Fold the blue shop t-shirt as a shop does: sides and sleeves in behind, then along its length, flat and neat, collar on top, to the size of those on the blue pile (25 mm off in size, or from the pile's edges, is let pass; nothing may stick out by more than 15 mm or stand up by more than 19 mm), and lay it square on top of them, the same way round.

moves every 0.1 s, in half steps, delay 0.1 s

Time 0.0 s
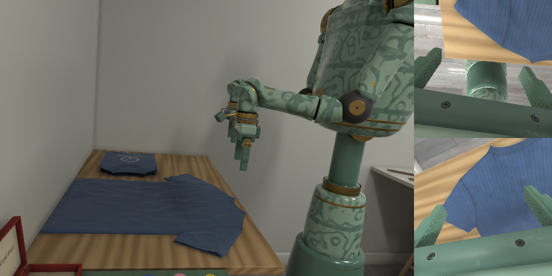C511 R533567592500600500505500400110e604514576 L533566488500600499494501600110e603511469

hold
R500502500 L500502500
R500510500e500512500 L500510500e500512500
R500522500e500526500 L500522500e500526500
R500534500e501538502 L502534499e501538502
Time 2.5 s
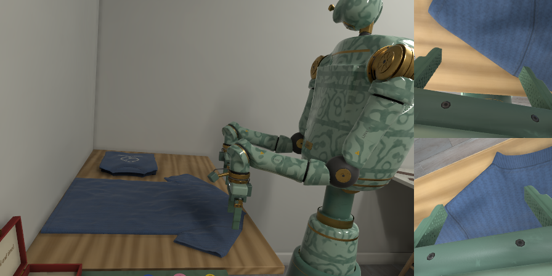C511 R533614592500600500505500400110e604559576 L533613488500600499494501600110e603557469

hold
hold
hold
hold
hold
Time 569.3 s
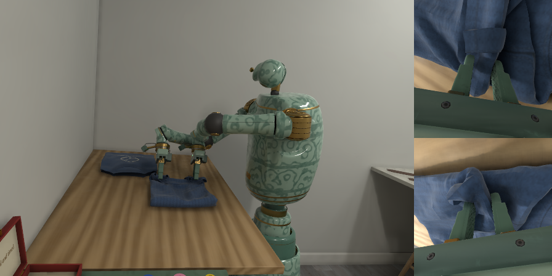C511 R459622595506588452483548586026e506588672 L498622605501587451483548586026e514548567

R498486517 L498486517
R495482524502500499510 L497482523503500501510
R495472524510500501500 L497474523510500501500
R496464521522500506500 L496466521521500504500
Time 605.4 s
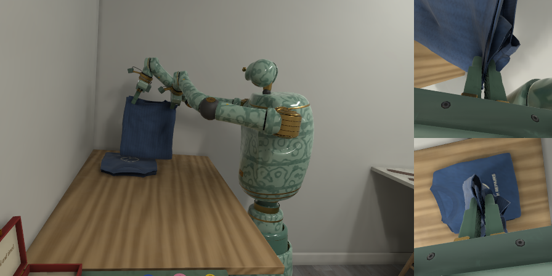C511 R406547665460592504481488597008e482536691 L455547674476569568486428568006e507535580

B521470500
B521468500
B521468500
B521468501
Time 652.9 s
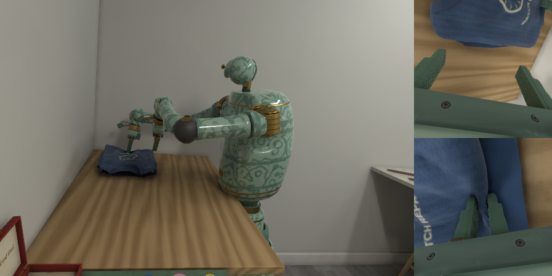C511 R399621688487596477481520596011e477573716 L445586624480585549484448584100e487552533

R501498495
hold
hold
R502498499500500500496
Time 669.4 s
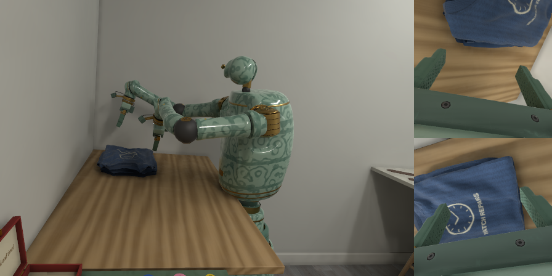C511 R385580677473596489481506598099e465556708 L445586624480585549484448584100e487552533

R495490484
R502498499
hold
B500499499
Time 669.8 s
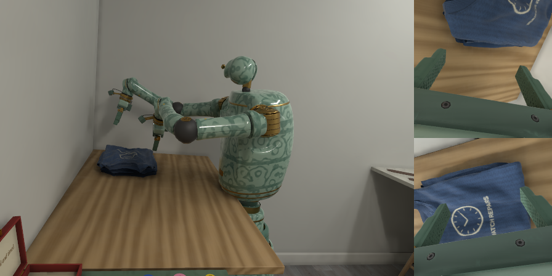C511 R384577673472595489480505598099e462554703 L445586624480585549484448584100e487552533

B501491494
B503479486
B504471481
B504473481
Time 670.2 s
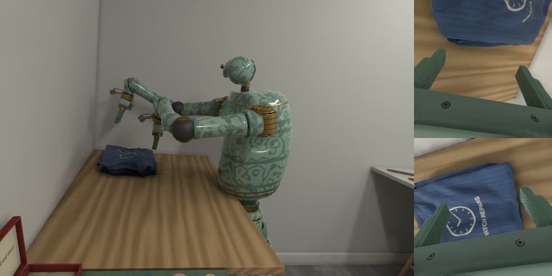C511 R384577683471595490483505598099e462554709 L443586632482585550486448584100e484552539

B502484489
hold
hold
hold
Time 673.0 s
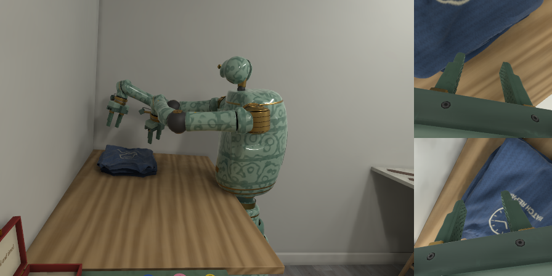C511 R380582670477597491552520583050e456552703 L439591651490593534554476581050e477550567

R496516470493528495500 L497510511488528512500
R496516470493528495500 L496510514490526510500
R497518471493528495500 L497510511489526509500
R497520471493526495500 L498512508489526509500
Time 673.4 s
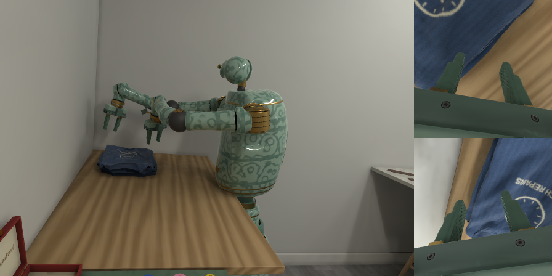C511 R379586663479597490570522568050e455552697 L438594654489595528571487569050e477550574

R498522473494526497500 L498512508490526510500
R498522476494526497500 L498512508490524510500
R499522478494526497500 L498510508492524509500
R499522482493526495500 L497510506492524509500
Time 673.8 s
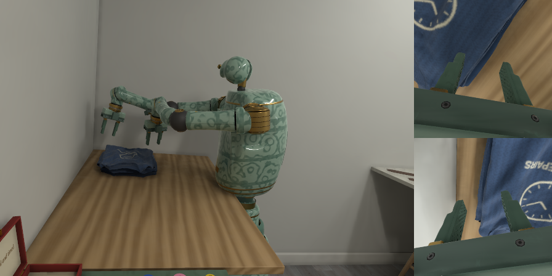C511 R378591657480597489582522552050e454553692 L437597656488597523584498555050e478550579

R499522482494524497500 L499512505492522509500
R500522484494522497500 L500512504491520508500
R501522486495520496500 L502510503491520508500
R502520487495520496500 L502510503492520507500
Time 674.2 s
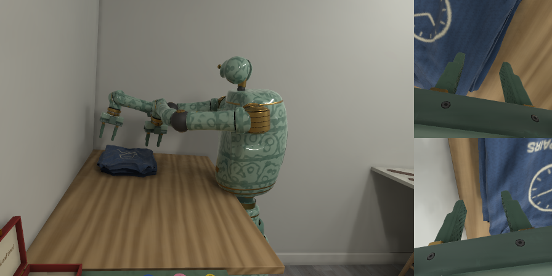C511 R378597654482598488591522536050e454554689 L437599657485597519592506540050e479551582

R503518489496518498500 L499510503492518507500
R501518490496518498500 L498508501492516507500
R499516491496516498500 L501506502494514506500
R500514493496512498500 L501506502496512505500
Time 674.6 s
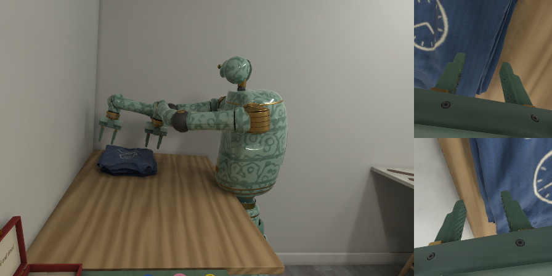C511 R378601652482598487596520522050e454556686 L437602657483597515595513527050e479552585

R502506496497506499500 L501504502498508504500
hold
hold
R502498499500500500500
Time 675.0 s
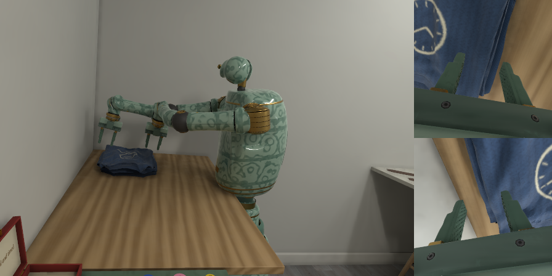C511 R378602651483598486596520518050e454556685 L437603657482597514596515522050e479552585

R499502498500500500492 L502500499500500500492
R496516498 L505514501
R491530496500502500492 L506530503502500499488
R494538497 L505538504
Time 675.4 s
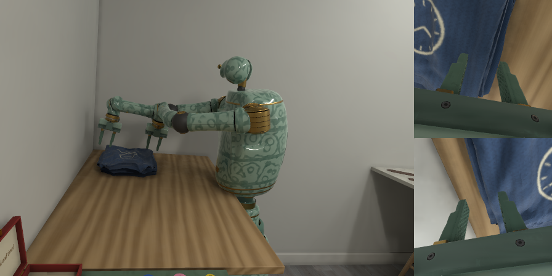C511 R377605651483598486597519517034e454556684 L437605658482597514596515522034e480553585

R499538498 L503540501
R501536502 L503536501
R500530500 L502532499
R501524497 L502526499
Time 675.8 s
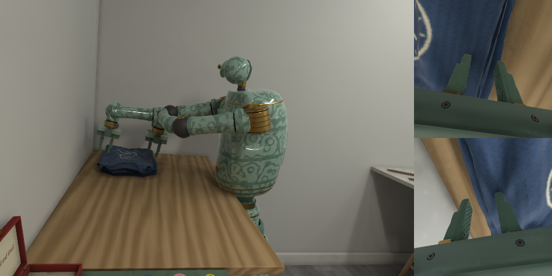C511 R376613650483598486597519517034e455558681 L437613658482597515596514522034e481558586

R502520499 L502520499
R501514502 L500514500
R501510502 L500510500
hold
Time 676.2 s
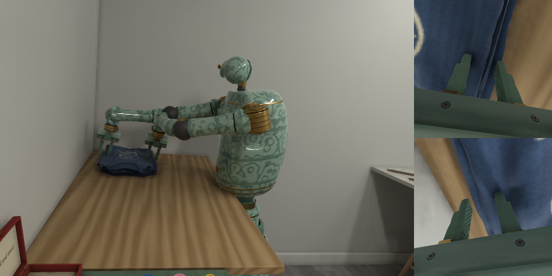C511 R376617650483598487597519517034e455559679 L437617658482597515596514522034e482560586

hold
hold
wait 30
R502502499 L500504500
R502506499501498502500 L500508500498500501500
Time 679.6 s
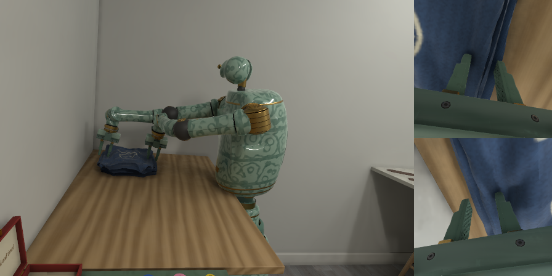C511 R376618650483598487597519517034e455559679 L437618658482597515596514522034e482561586

R500506500 L503508501
R500504500 L503504501
R504502500 L497502499
R508502502500500500493 L494502497500500500493
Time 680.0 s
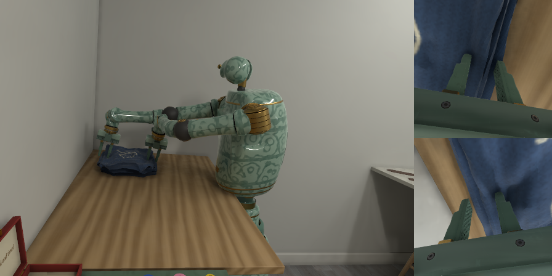C511 R376619650482598487596520518034e455559679 L437619658482597514596515522034e482561587

R508500502 L493500500
R508502502500500500493 L493498500500500500488
R507500500 L495498499
R508500502500500500494 L495498499501500502493
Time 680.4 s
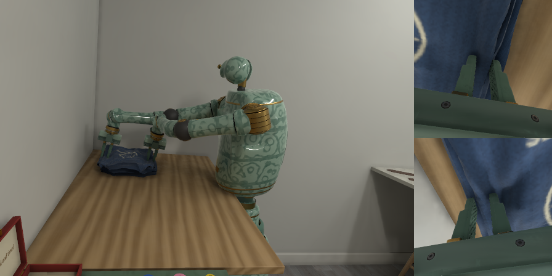C511 R378619650482598487596520518020e456562682 L436619657482597514596515522020e482561588

R508500502 L493498500
R508500502500500500495 L495498499500500500495
L495498499
R504500500
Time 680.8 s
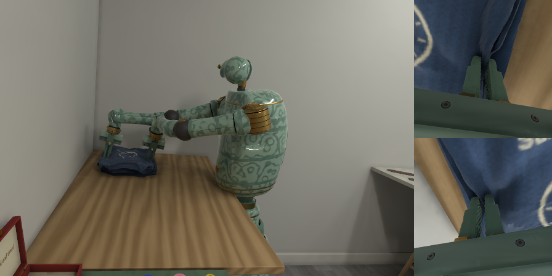C511 R379619651482597487596520518008e457564685 L434619657482597514596515522008e482561588

hold
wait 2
R502498499500500500495 L500500500500500500495
hold
hold
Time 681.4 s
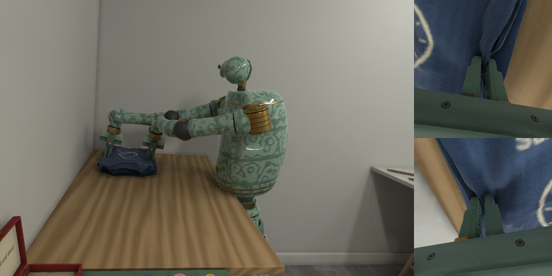C511 R380619651482597487596520518007e457565686 L434619657482597514596515522008e482561588

hold
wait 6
R500498500497500499500 L502498499
R498496501 L504498500
R497492499 L507496500
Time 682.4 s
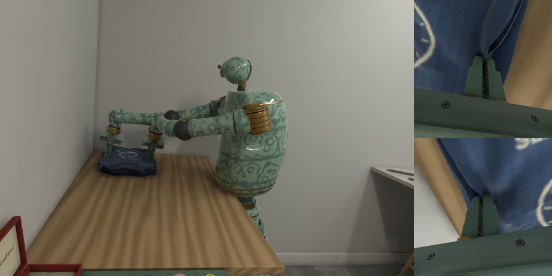C511 R380619651482597486596520517003e457565686 L434619657482597515596515522005e482561588

R497492499 L510494501
R497492499 L513494502
R496492500 L513496502
R495492499 L513496502
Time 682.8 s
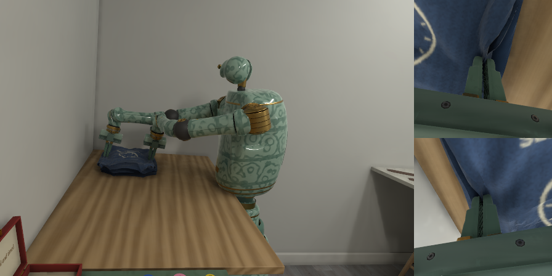C511 R379618651483597486596520517003e456564685 L436618657482597514596515522005e482561587

R496494498 L511496503
R497494499 L508498502
R498496501 L508498502
hold
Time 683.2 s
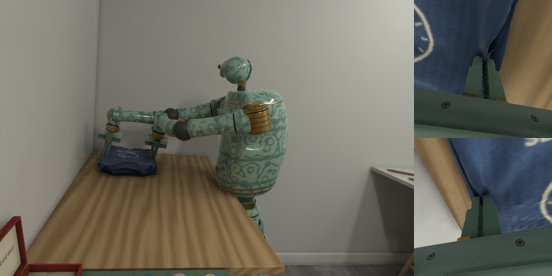C511 R378617651483597486596520517003e456562683 L438618658481597514596515522005e482561586

hold
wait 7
R502502499 L500504500
R502504499503502501510 L500506500499500498510
R497504499501502502506 L504506500500500500504
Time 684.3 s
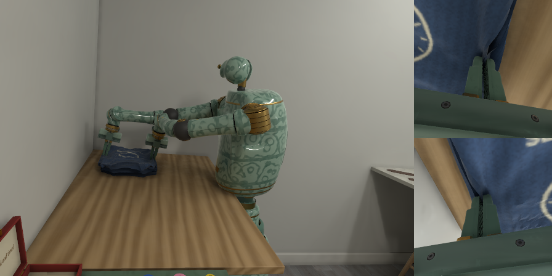C511 R378617651483597486596520517003e456562683 L438618658482597514596515522005e482561586

R495500499500500504500 L509502499500500500503
R492496498500500507504 L512500500
R490494499498502508516 L514498504500500500513
R490492499498502508500 L515498503
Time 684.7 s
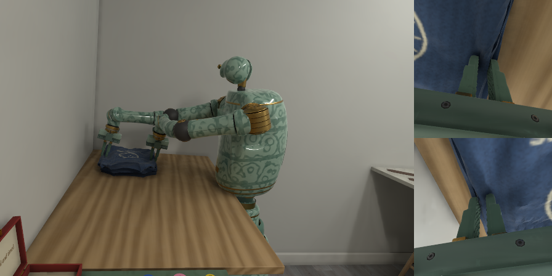C511 R377617650480597487596522517016e456562683 L439619658482597514596515522015e482562586

R491490496498500508504 L515498503500500500519
R491490496498500508500 L515496503
R492488498500500507500 L515492503
R493486500499500505500 L517488502
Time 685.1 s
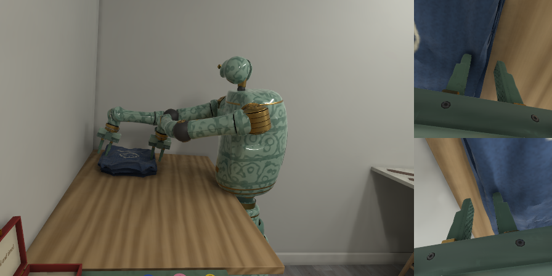C511 R374616650474595485595528516028e456563685 L442619659482597514596515522034e482562585

R496480500499500503507 L517484502500500500506
R498474501 L514476501
R500470504500500500540 L512468497500500500540
R502468511500500500540 L509462488503500501540
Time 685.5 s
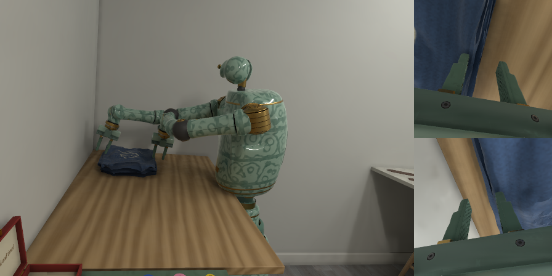C511 R373612650472595485594531516035e456562686 L446615659482597514596515522040e481560584

R503468517500500500535 L504458479504498502531
R504464523 L501452469507498505500
R505460529e501488537 L498446462509500504500
R507458535e504486542 L498448448510500506500
